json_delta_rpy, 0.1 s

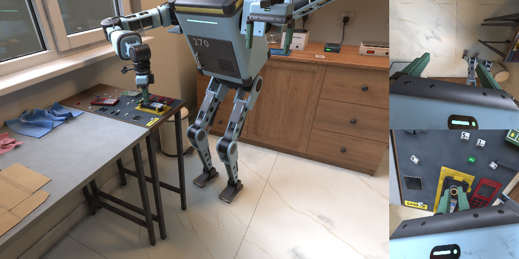R 445 -106 806, 0 0 -100, -74 -68 0, 17. L 366 415 1093, 0 0 -100, 0 -100 0, 110. Base. Camera 1106 766 1288, -64 -56 -52, -65 76 -3

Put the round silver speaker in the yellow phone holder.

{"right": {"position": {"x": 0.9, "y": -0.1, "z": -2.5}, "grip": 0.15}}
